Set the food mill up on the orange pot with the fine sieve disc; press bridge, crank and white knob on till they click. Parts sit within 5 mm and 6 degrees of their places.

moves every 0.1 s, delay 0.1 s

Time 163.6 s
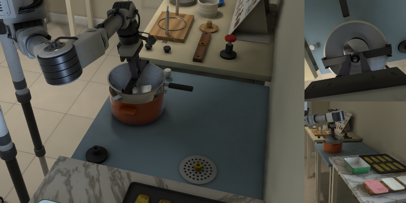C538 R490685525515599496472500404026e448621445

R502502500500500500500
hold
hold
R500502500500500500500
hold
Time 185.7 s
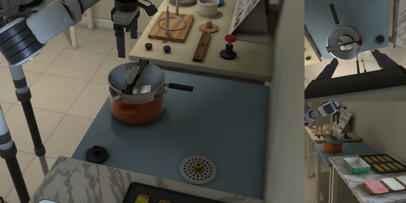C538 R485648509500600500472500404110e427604441

hold
hold
hold
hold
hold
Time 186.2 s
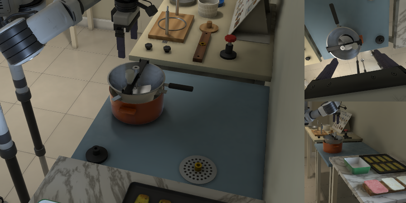C538 R485648509499600500472500404110e427604441

hold
hold
hold
hold
hold
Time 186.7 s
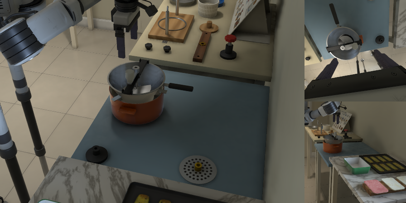C538 R485648509499600500472500404110e427604441

done
